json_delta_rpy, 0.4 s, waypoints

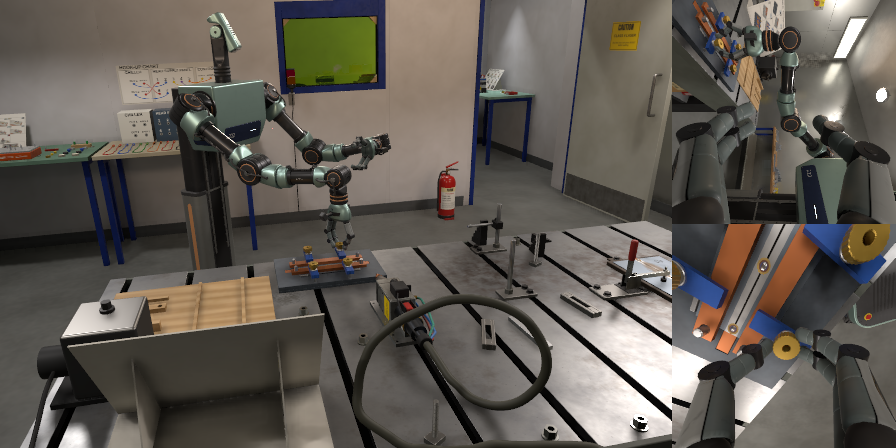R 644 -194 70, -1 0 -100, -96 27 1, 24, tips 0 -20 145, 12 20 147, -12 22 147. L 545 145 295, -6 -100 -4, -7 -3 100, 64, tips 0 41 146, 12 -40 147, -12 -40 147. Base. Camera 1370 -1574 707, -44 83 -34, 89 46 -4

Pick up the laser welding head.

{"right": {"position": {"x": -1.3, "y": -0.5, "z": -0.1}, "rotation": {"roll": 0.0, "pitch": 0.0, "yaw": -51.2}, "grip": 0.04, "thumb": {"thumb_x": 0.0, "thumb_y": 21.9, "thumb_z": -10.0}, "index": {"index_x": 0.0, "index_y": -20.0, "index_z": -8.2}, "middle": {"middle_x": 0.0, "middle_y": -20.4, "middle_z": -7.3}}, "left": {"position": {"x": 0.3, "y": 0.0, "z": -0.1}, "thumb": {"thumb_x": 0.0, "thumb_y": -0.6, "thumb_z": -0.4}, "index": {"index_x": 0.0, "index_y": 0.3, "index_z": 0.1}, "middle": {"middle_x": 0.0, "middle_y": 0.3, "middle_z": 0.1}}, "base": {"forward": 0.0, "left": -0.1, "turn_left": 0.0}}
